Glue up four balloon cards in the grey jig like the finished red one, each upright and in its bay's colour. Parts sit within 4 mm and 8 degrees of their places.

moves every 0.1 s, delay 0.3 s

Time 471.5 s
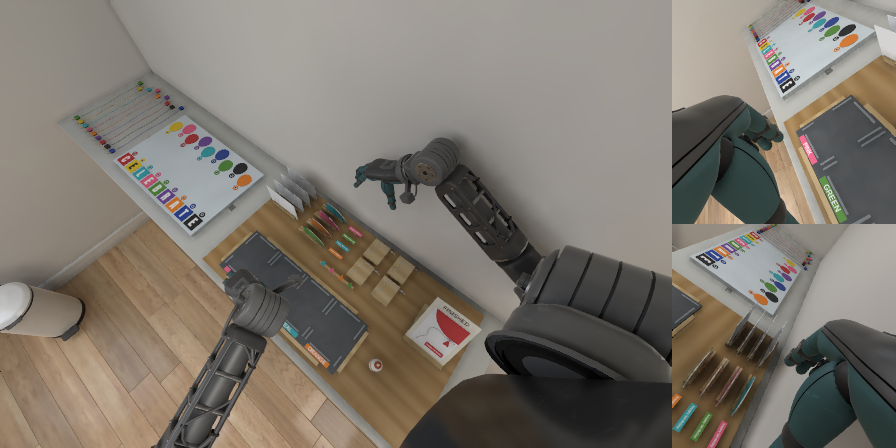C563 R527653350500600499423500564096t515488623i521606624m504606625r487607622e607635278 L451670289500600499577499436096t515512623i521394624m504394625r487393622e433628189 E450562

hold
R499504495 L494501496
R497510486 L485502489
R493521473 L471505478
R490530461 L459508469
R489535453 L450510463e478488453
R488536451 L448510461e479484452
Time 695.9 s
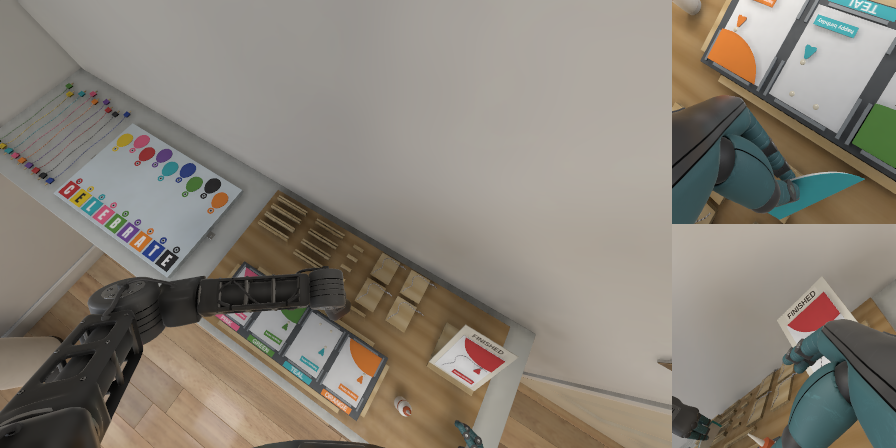C569 R560681186427513567568502573096t516488623i524606624m506606626r490540566e621608168 L493693270478582553458444571000t515461625i517447626m506456569r490459561e409624257 E503569

L493503462512538503500
L493506465511536503500
L493509469510532503500
L495514479507523502500e503500503
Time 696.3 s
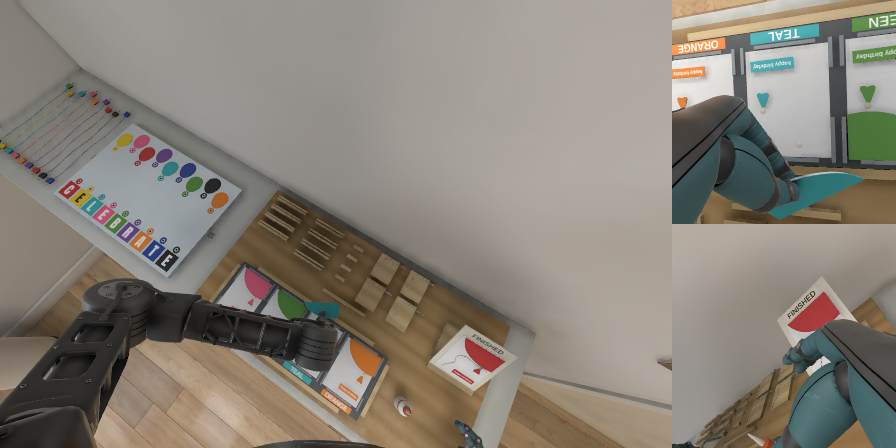C569 R560681186427513567568502573096t516488623i524606624m506606626r490540566e621608168 L491694255510571570501430571000t515461625i517447626m506456569r490459561e406623257 E503569

L498516488504513501500e505501502
L500512496502506500500
hold
hold
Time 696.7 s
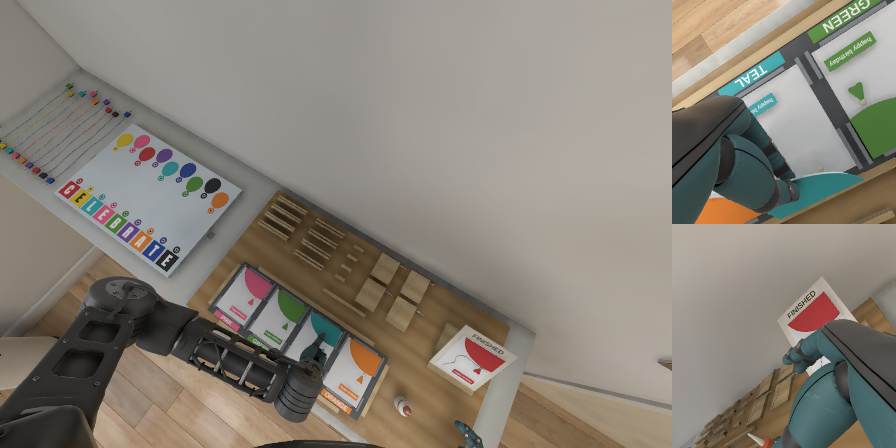C569 R560681186427513567568502573096t516488623i524606624m506606626r490540566e621608168 L490697242539562568532422554000t515461625i517447626m506456569r490459561e405622258 E503569

hold
L500502502497497500500
L501505503495495499500
L502507504494495499500
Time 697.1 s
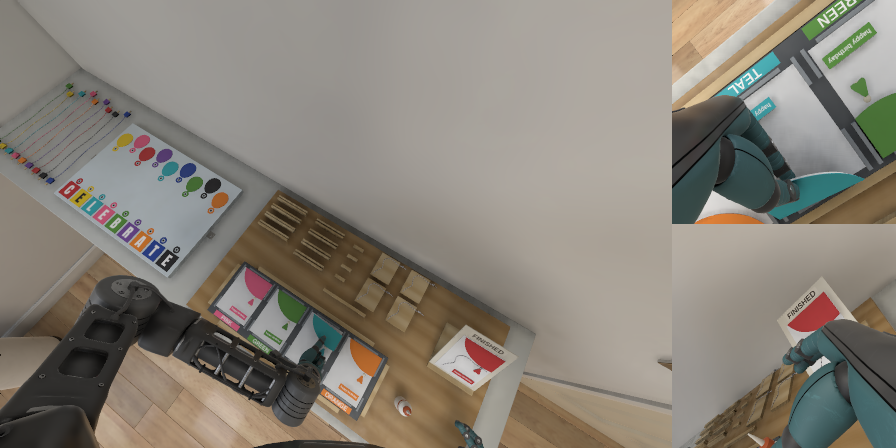C569 R560681186427513567568502573096t516488623i524606624m506606626r490540566e621608168 L490700241543561567535421550000t515461625i517447626m506456569r490459561e406622258 E503569

L502507503495496499500
L501506503496497500500
L501505502
hold
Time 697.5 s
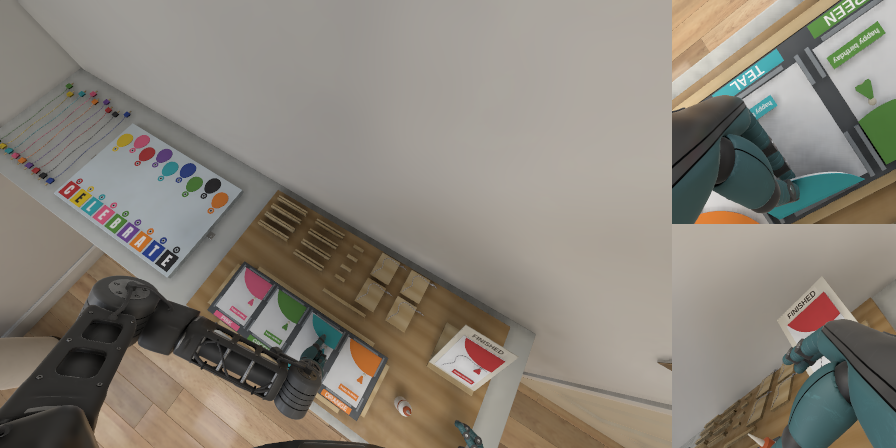C569 R560681186427513567568502573096t516488623i524606624m506606626r490540566e621608168 L490702242540564565531423556000t515461625i517447626m506456569r490459561e406622258 E503569

hold
hold
L499500500
L499500499
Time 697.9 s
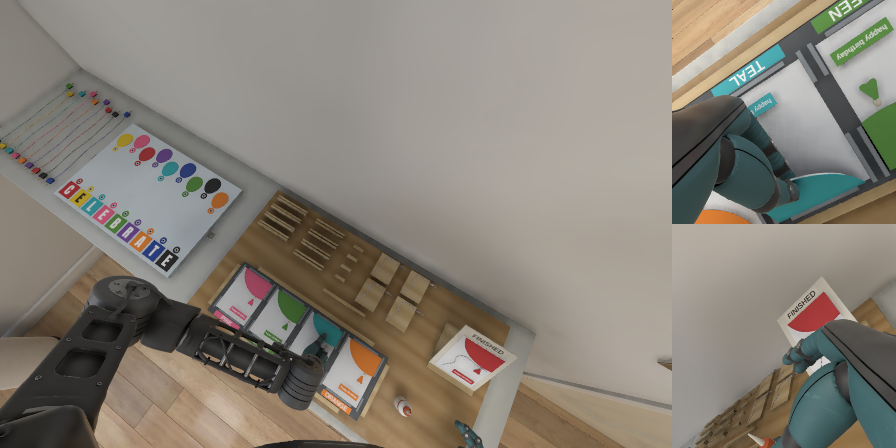C569 R560681186427513567568502573096t516488623i524606624m506606626r490540566e621608168 L490704243538566564530425560000t515461625i517447626m506456569r490459561e406622258 E503569

L499501499
hold
hold
hold
L501498503495500503500t500497499i500503499
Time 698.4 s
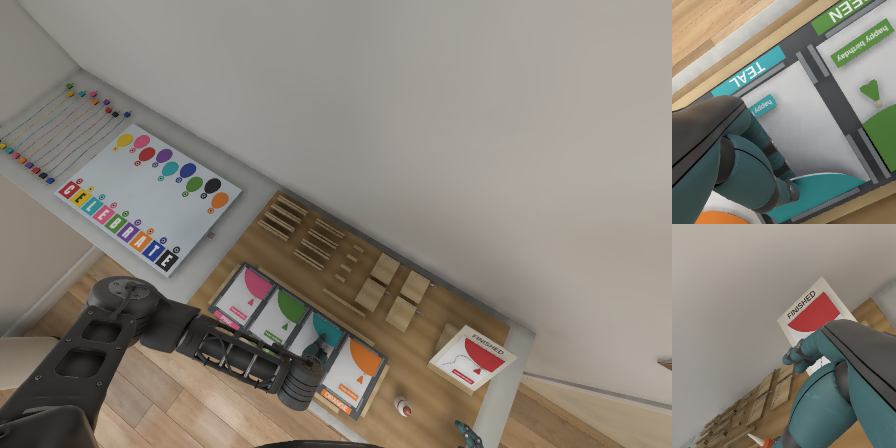C569 R560681186427513567568502573096t516488623i524606624m506606626r490540566e621608168 L490704243538566564530425560000t515461625i517447626m506456569r490459561e406622258 E503569

L502496505490500506500t501500500i500501500
L504497508485500509500t500502500i500498500
L503501506482500511500t500504500i500496500
L503503506480500513500t500510499i499488499m500500501r500500501
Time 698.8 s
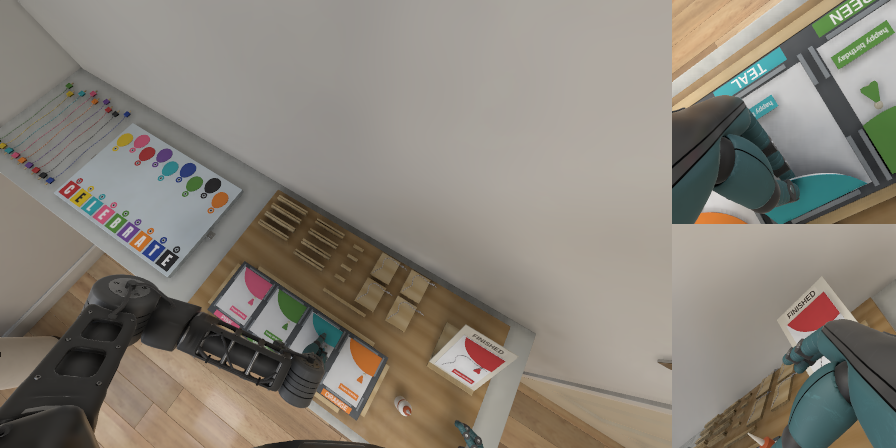C569 R560681186427513567568502573096t516488623i524606624m506606626r490540566e621608168 L490704243537570561531429563000t515461625i516446626m506456569r490459561e406622258 E503569

L503504505480500513500t500518499i498478498m500500503r500501503
L503504504482500511500t500513500i499483498m500500504r500501504
L501504502486500509500t500505500i499493499m500501503
L498503498491500506500m500500502r500500502
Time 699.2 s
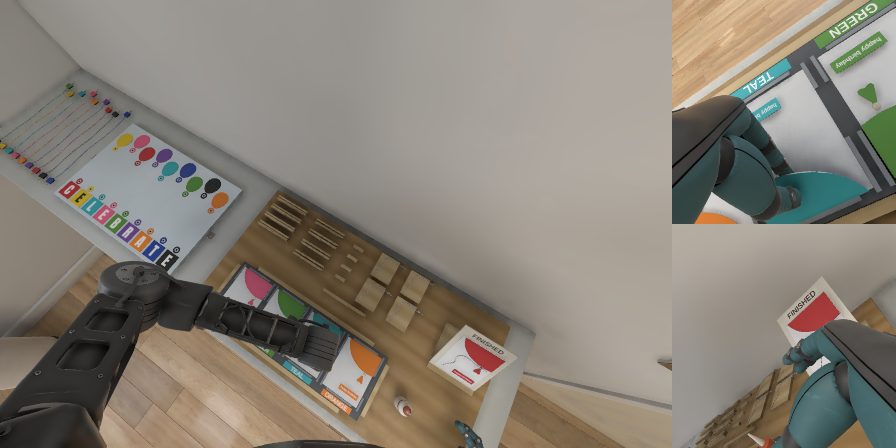C569 R560681186427513567568502573096t516488623i524606624m506606626r490540566e621608168 L491705244524588541541452578006t515469624i516440627m506456569r490459561e412620264 E503569

L497502495495500503500i500502501m500500502
L497497495r500500501
L498492498
L500493500
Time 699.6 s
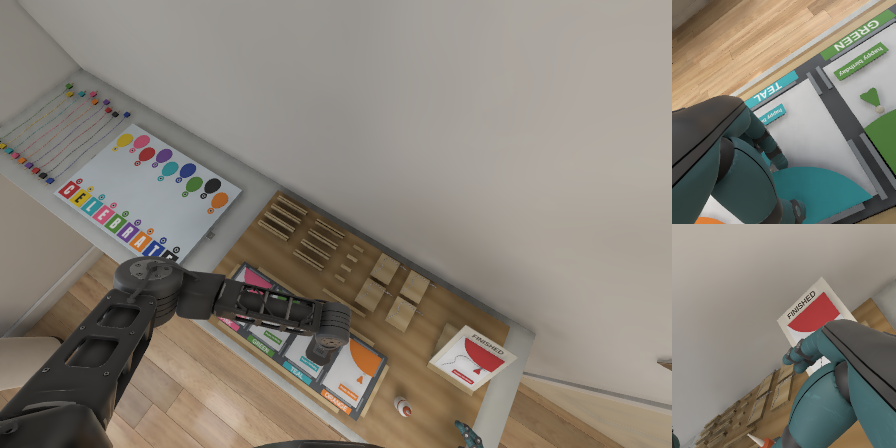C569 R560681186427513567568502573096t516488623i524606624m506606626r490540566e621608168 L491706244513596525545471584020t515477624i515429625m506457573r490460565e418620266 E503569

hold
hold
hold
L500495500
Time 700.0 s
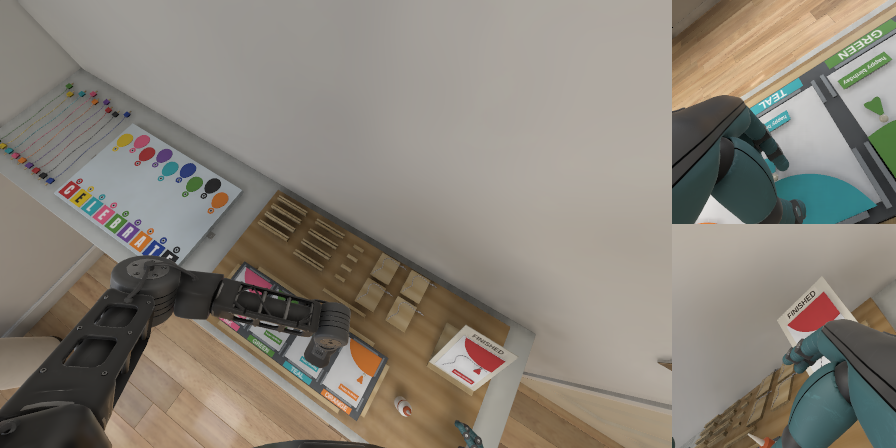C569 R560681186427513567568502573096t516488623i524606624m506606626r490540566e621608168 L490704243513596525545472585019t515477624i515430626m506457574r490460566e417620266 E503569

L500491500
L500487500
L500487500
L500491500
hold
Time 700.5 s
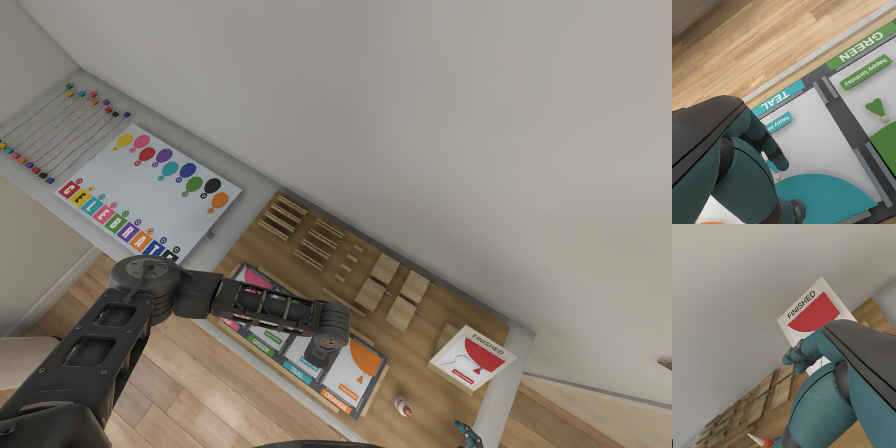C569 R560681186427513567568502573096t516488623i524606624m506606626r490540566e621608168 L490702243513596525545472585019t515477624i515430626m506457574r490460566e417619266 E503569

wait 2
Lt500501500i500498500
Lt500508502i499490502
Lt500520502i500478501
Lt500528500i500474499
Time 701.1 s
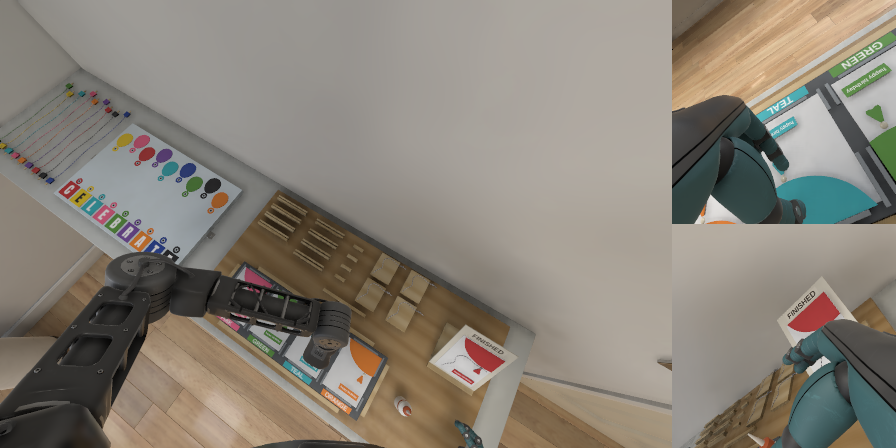C569 R560681186427513567568502573096t516488623i524606624m506606626r490540566e621608168 L490699243513596525545472585019t515477624i515430626m506457574r490460566e416618267 E503569

Lt500526497i500477496
Li500487497
hold
hold
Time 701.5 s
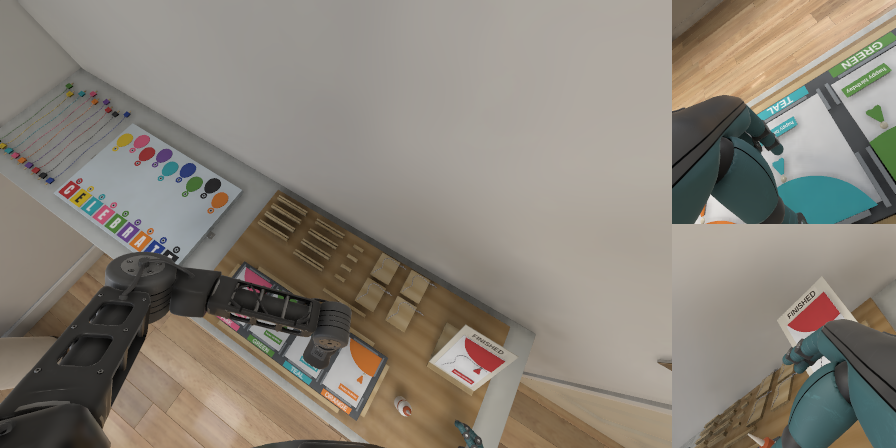C569 R560681186427513567568502573096t516488623i524606624m506606626r490540566e621608168 L490699243513596525545472585057t515501626i515403626m506456574r490460566e416618267 E503569

hold
L504498505499494499500t500485501i500511501
L509497510498486499500t500484501i500511502
L517500517496475498500t500487498i500514497
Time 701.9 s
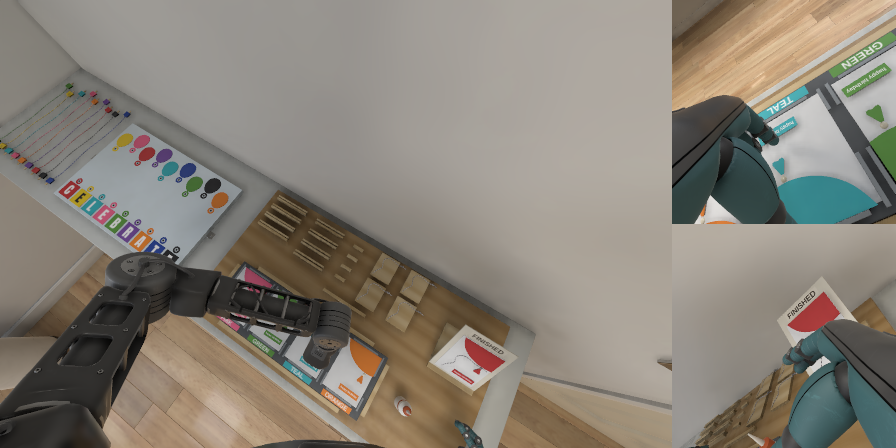C569 R560681186427513567568502573096t516488623i524606624m506606626r490540566e621608168 L490699243513596525545472585072t515512623i515395624m506456574r490460566e416618267 E503569

L523505522494466497500t500491492i500512490
L525508526493461496500t501488484i501514482
L525508527493460496500t501490486i501511487
L525508527493460496500t501489490i502510493
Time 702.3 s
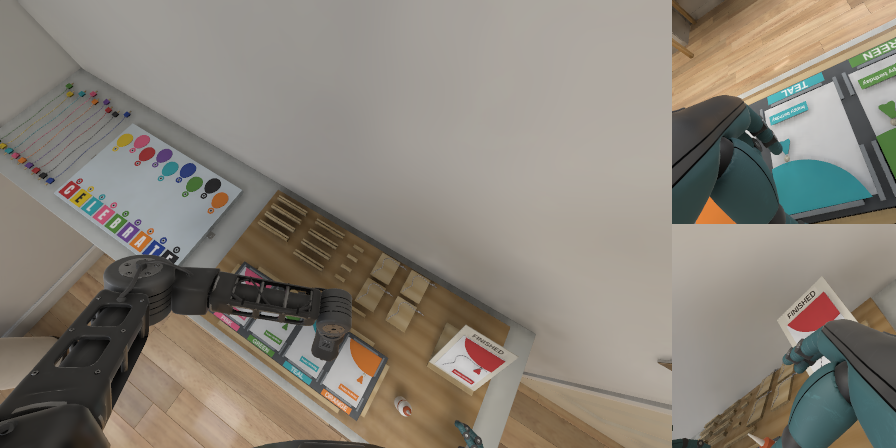C569 R560681186427513567568502573096t516488623i524606624m506606626r490540566e621608168 L495698248509597524523475594047t515495623i515411623m506456574r490460566e416619266 E503569

L526509526493461496500t501490497i501510499
L525509526493461496500t501487499i501512500
L525509526493461496500i501505500
L525509527493460496500i501505500
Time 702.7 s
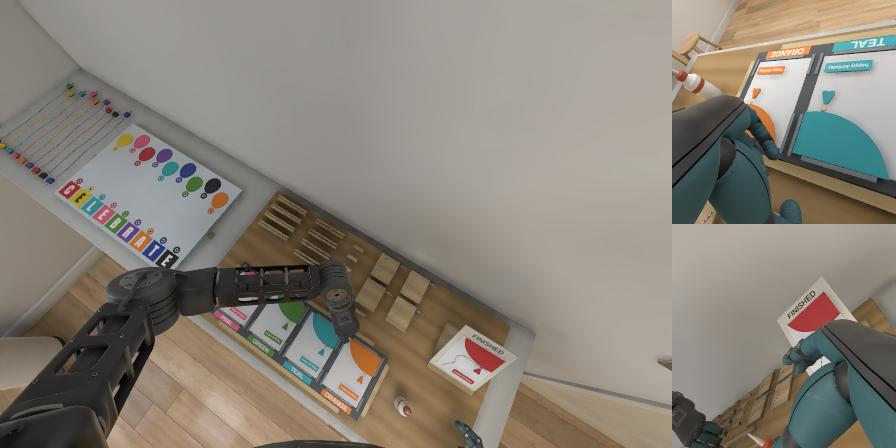C569 R560681186427513567568502573096t516488623i524606624m506606626r490540566e621608168 L505702258502599517467485593024t516481607i517427608m506456574r490460566e416623262 E503569

L524509527494461496500t500496500i500503500
L523508525494463496500t499506499i500503499m500500499r500500499
L521507523495466497500t500502500i500502500m499500500r500500501
L517505518496473497500t500502499i500501499r500500501
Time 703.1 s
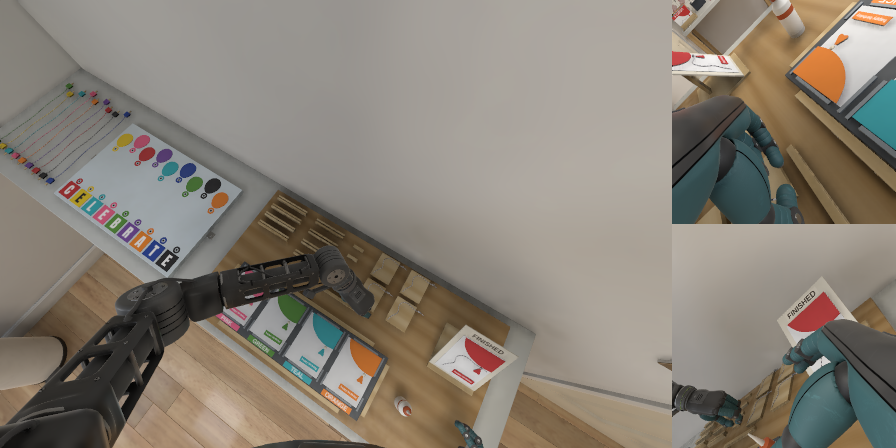C569 R560681186427513567568502573096t516488623i524606624m506606626r490540566e621608168 L515706269500600506422496562009t517470607i518436608m506456574r490460566e418628257 E503569

L511504512497482498500t501498499i501502499m500500498r500500498e504504496
L506502505499491499500t501497500i500501500m501500500r500500499
Lt500499500i500502500m500500499r500500499
Lt500497501i499499501m500500501r500500501
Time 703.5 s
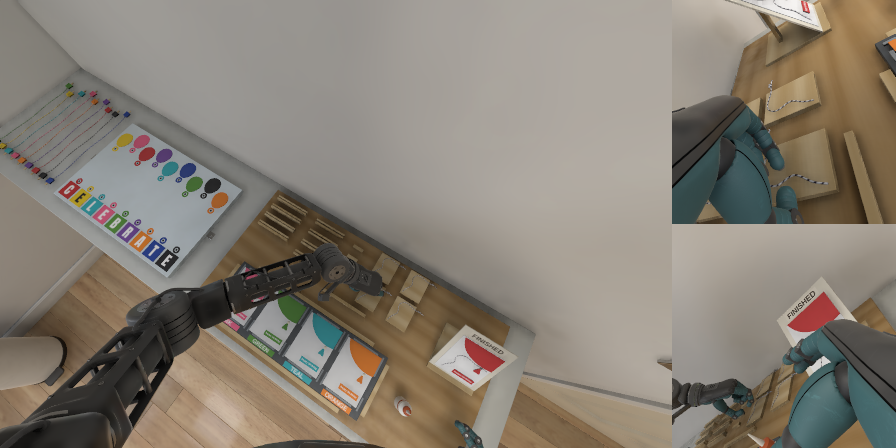C569 R560681186427513567568502573096t516488623i524606624m506606626r490540566e621608168 L524709277502600498402503521009t517471606i518439607m506457573r490460566e422632252 E503569

L500500500500500500500t500498499i500501499
L500501500t500498500i500499500
L504506501m500500501
L508511501
L507512501
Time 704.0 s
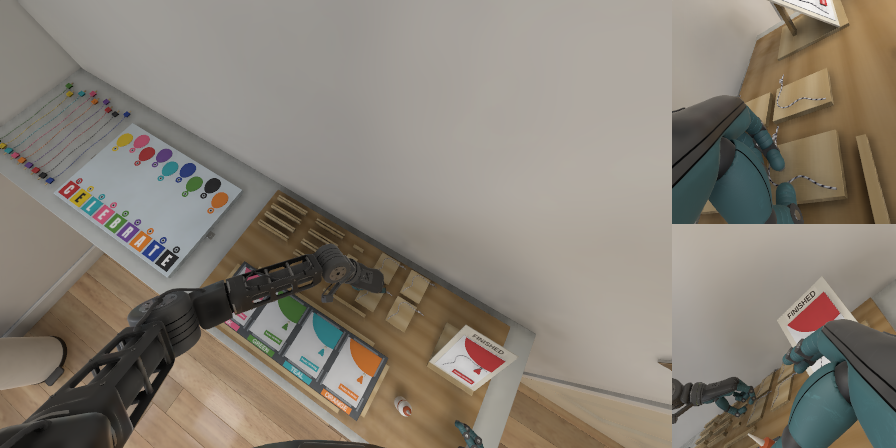C569 R560681186427513567568502573096t516488623i524606624m506606626r490540566e621608168 L524709278502600499402503518006t517468606i518439608m506457573r490460566e422632252 E503569

L503509500
hold
hold
hold
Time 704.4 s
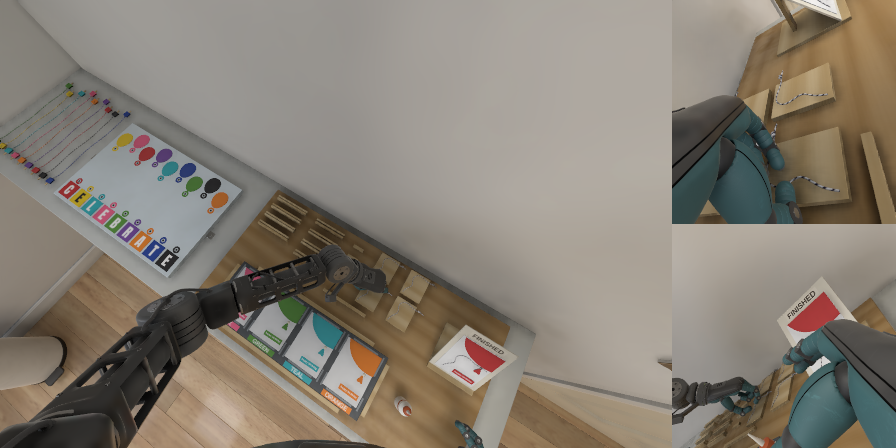C569 R560681186427513567568502573096t516488623i524606624m506606626r490540566e621608168 L527712278502600499402503518005t517467606i518438608m506457574r490460566e426633252 E503569

Lt500496501i500504501
hold
Li500505500
Lt500498500i501505500
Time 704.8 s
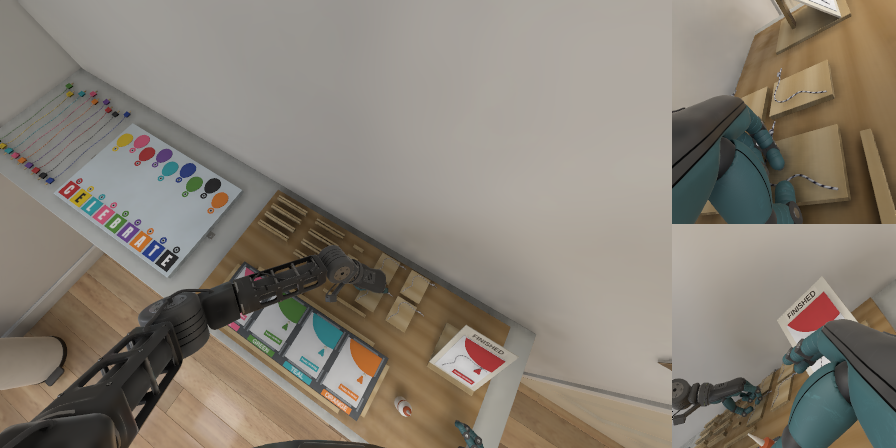C569 R560681186427513567568502573096t516488623i524606624m506606626r490540566e621608168 L527713278502600499402503518005t517467606i518439607m506457574r490460566e426633252 E503569

Li501505500
Lt500503500i500504500
Lt500502500i500501500
Lt500498499i500502499m500500498r500500499
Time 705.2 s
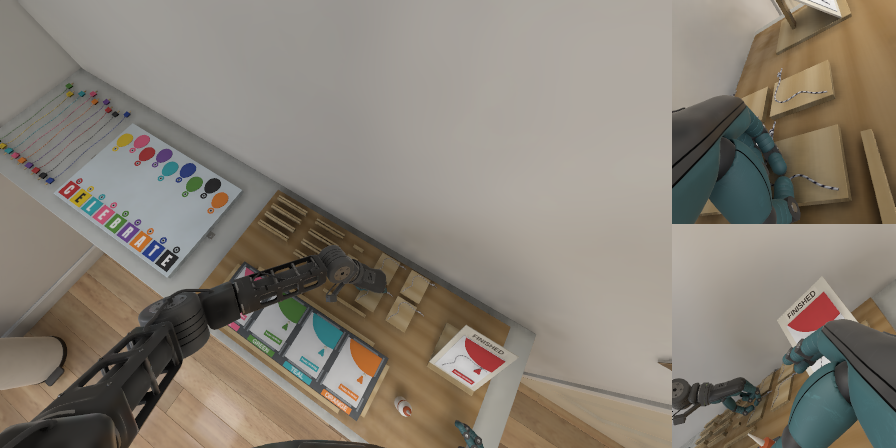C569 R560681186427513567568502573096t516488623i524606624m506606626r490540566e621608168 L527713278503600499402503518000t518463606i519445608m506457574r490460566e426633252 E503569

Lt501495498i501503498m500500497r500500497
Lm500500497
Li500503499m500500497r500500497
Lm500500497r500500497
Lt500497499m500500497
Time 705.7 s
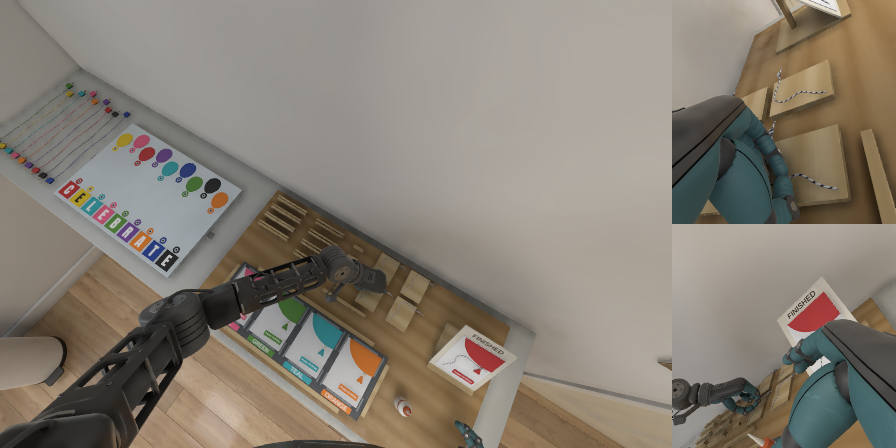C569 R560681186427513567568502573096t516488623i524606624m506606626r490540566e621608168 L527713278503600499402503518000t518462605i519448606m506457572r490460564e426633252 E503569

Lm500500497r500500497
Lm500500497
L496496500m500500497r500499497
L491487500m500499498
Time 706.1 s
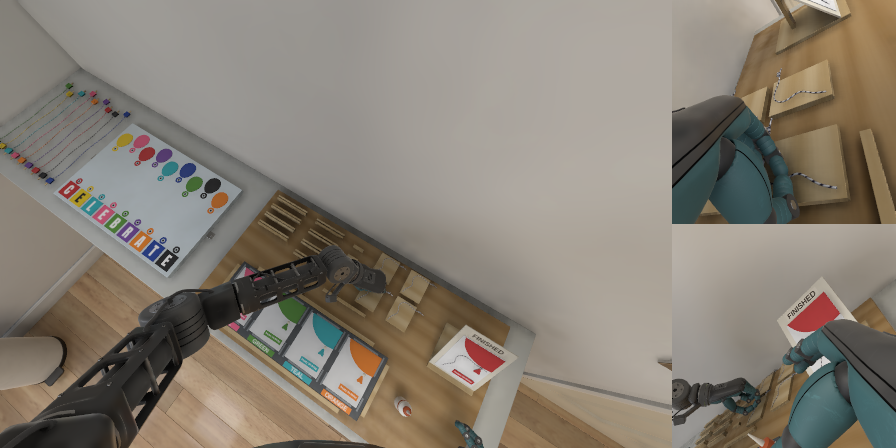C569 R560681186427513567568502573096t516488623i524606624m506606626r490540566e621608168 L527713278502600499402503518000t518462605i519449606m506457569r490460561e426633252 E503569

L476481500t500499500i500501500r500498499
L454483499m500500501r500499501
L437490497t500498500m500500502r500500502
L431495496
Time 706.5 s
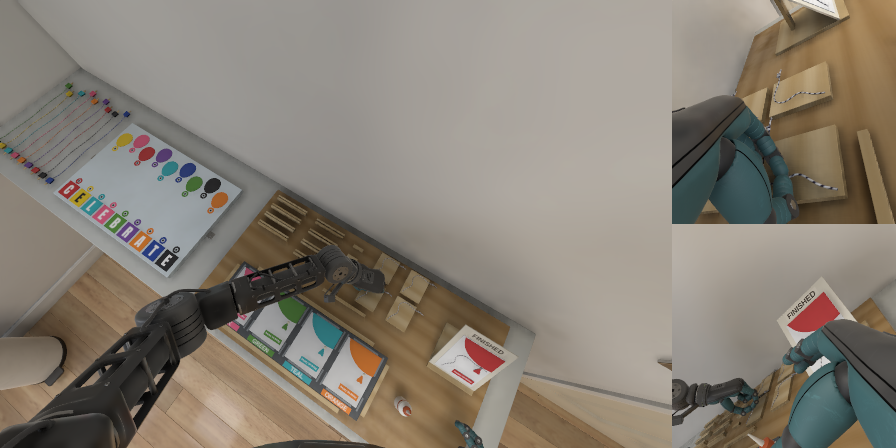C569 R560681186427513567568502573096t516488623i524606624m506606626r490540566e621608168 L525711278502600499402503518000t518462605i519449607m507456565r490459557e424633252 E503569

L431498497i500502499r500500502
L431499498m500500501r500500501
L431499498
L432499497
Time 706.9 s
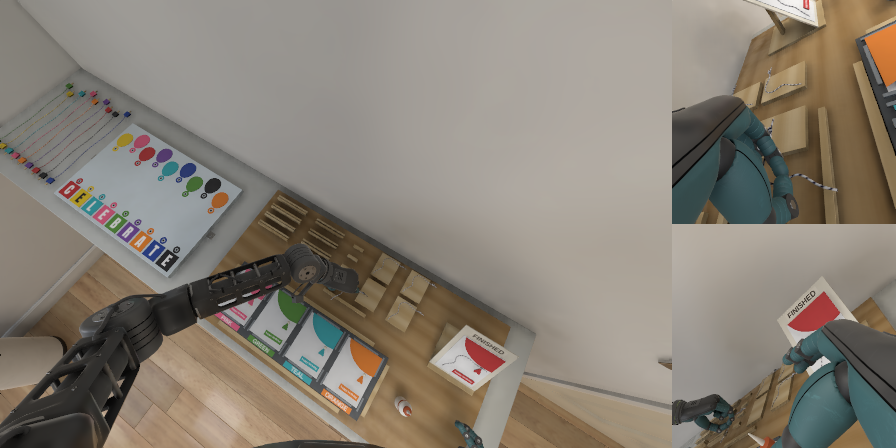C569 R560681186427513567568502573096t516488623i524606624m506606626r490540566e621608168 L503706277502600499402503518000t517462606i519448607m507456566r490458559e403628248 E503569

L431499497
L431499497e465469482
L431499498
L432499498
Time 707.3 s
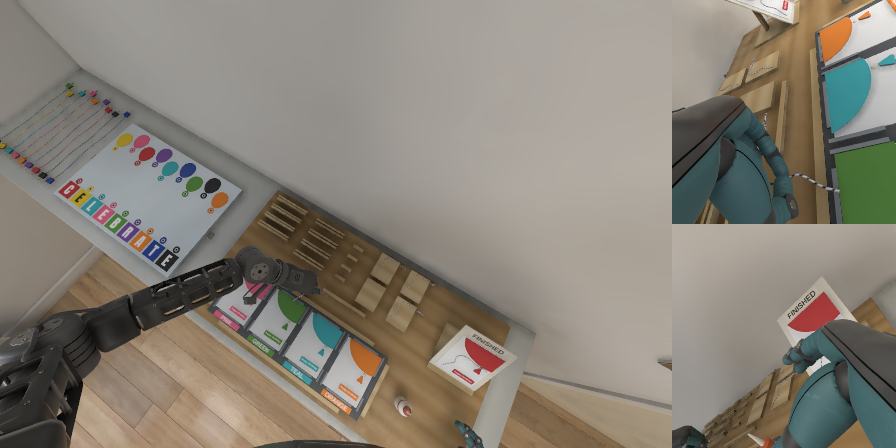C569 R560681186427513567568502573096t516488623i524606624m506606626r490540566e621608168 L475705276503600499402503518000t517462606i519449607m507456567r490458560e384618240 E503569

L433501497
L437503497
L449507499
L467512499500500500500
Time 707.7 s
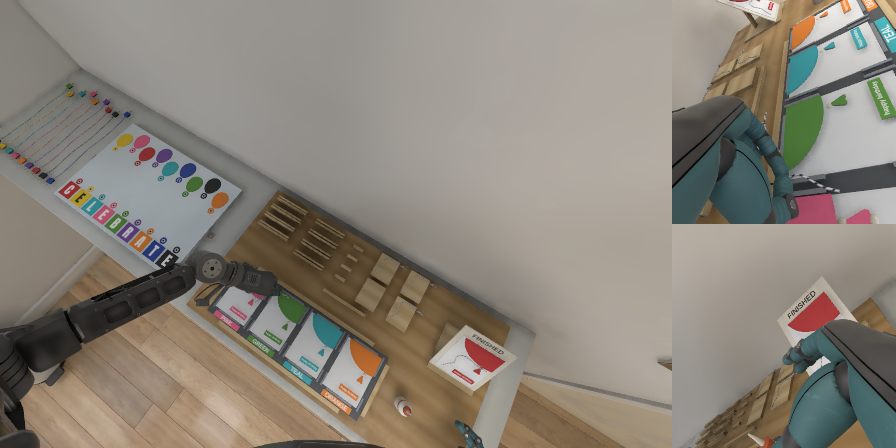C569 R560681186427513567568502573096t516488623i524606624m506606626r490540566e621608168 L447705276503600499402503518000t517462606i519449607m507456567r490458560e371606232 E503569

L484512500
L494508499
hold
L500500500
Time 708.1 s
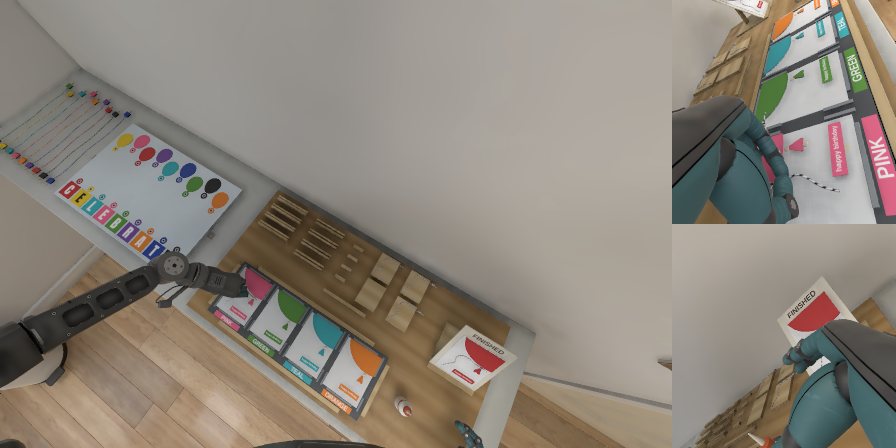C569 R560681186427513567568502573096t516488623i524606624m506606626r490540566e621608168 L426707275503600499402503518000t517462606i519449607m507456567r490458560e366600227 E503569

hold
hold
L501505501
L501509501
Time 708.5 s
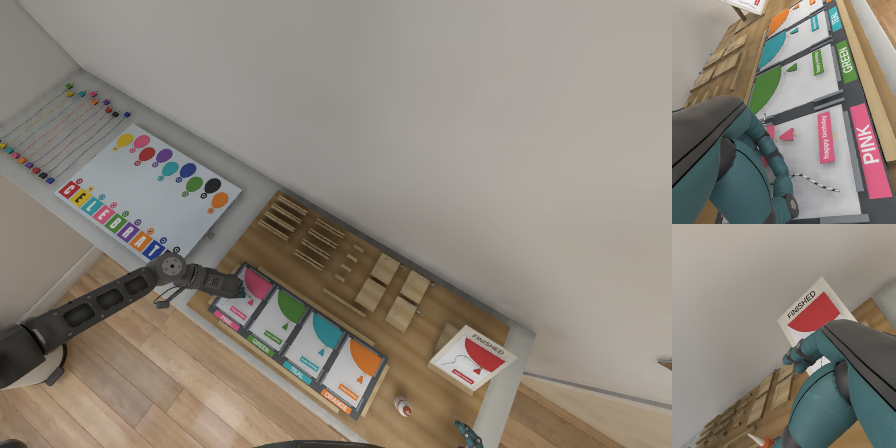C569 R560681186427513567568502573096t516488623i524606624m506606626r490540566e621608168 L424709275503600499402503518000t517462606i519449607m507456567r490458560e366601227 E503569

L502510501
L501507500
L500503500
hold
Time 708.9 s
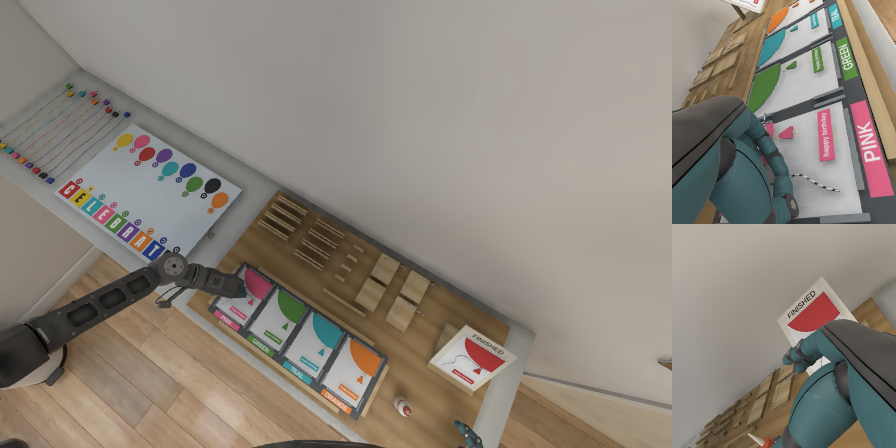C569 R560681186427513567568502573096t516488623i524606624m506606626r490540566e621608168 L425711275503600499402503518000t517462606i519449607m507456567r490458560e367603227 E503569

hold
hold
Li500502499
Lt500499500i500501500
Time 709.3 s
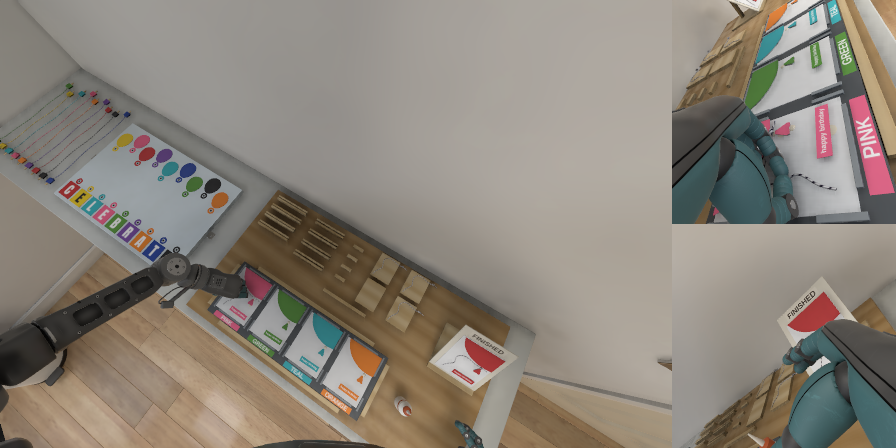C569 R560681186427513567568502573096t516488623i524606624m506606626r490540566e621608168 L425712275503600499402503518000t517461606i519448607m507456567r490458560e368604228 E503569

Lt500501500i500499500
Lt500504500i500497500
Lt500506501i499492500m500500501r500500501
Lt500507501i499491500m500500502r500501503
Lt500506501r500501504
Lt500505500m500500505r500501504
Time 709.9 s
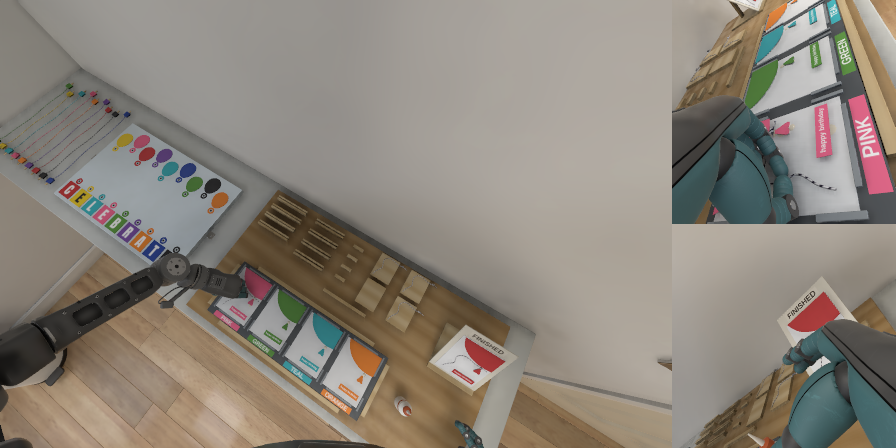C569 R560681186427513567568502573096t516488623i524606624m506606626r490540566e621608168 L425712275503600499402503518000t517463606i519447607m507456567r490458560e368604228 E503569

Lt500504500m500500505
Lr500500502
hold
Lt501500500r500500501
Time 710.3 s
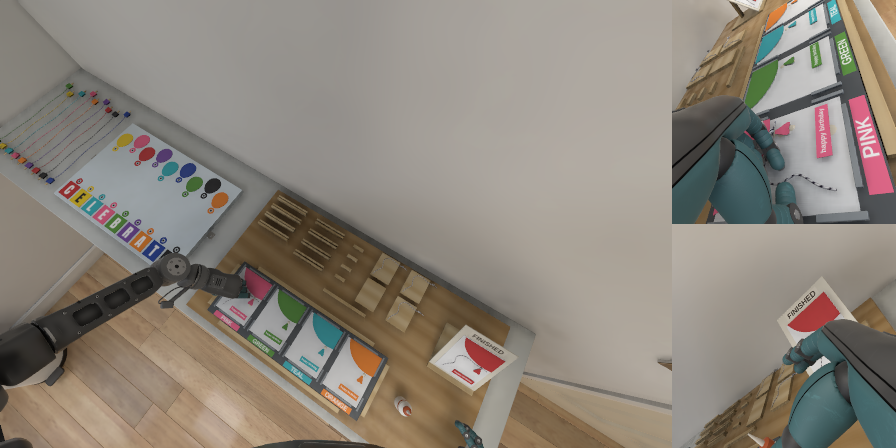C569 R560681186427513567568502573096t516488623i524606624m506606626r490540566e621608168 L425712275503600499402503518007t517469606i518438607m507456570r490459564e368604228 E503569

hold
L500498500
L501495500t500499500
L507490499t500497501
L517487499t500498500i500502500r500500499
L539489497i500500501r500501500e503502507
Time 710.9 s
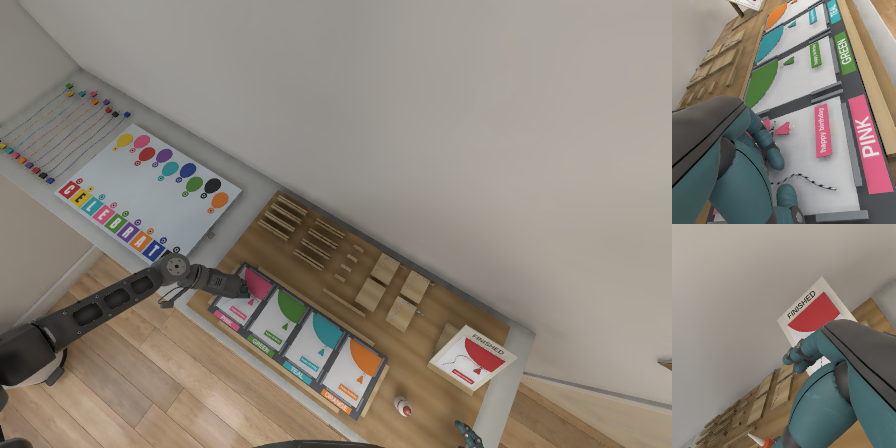C569 R560681186427513567568502573096t516488623i524606624m506606626r490540566e621608168 L425712275503600499402503518009t518471606i518438607m507456574r490460566e368604228 E503569

L559493495t500498499i500502499r500500499e510511512
L571497493t500499500i500499500r500500501e516520515
L571500493e521525516
L570501494
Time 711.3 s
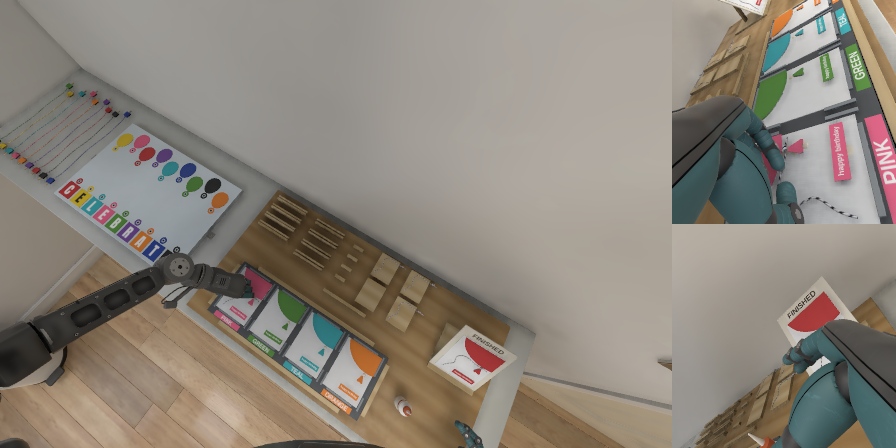C569 R560681186427513567568502573096t516488623i524606624m506606626r490540566e621608168 L432708275503600499402503518006t518468606i518439608m507456574r490460566e367603228 E503569

L571500494
L571501494
L570501494
L570501494
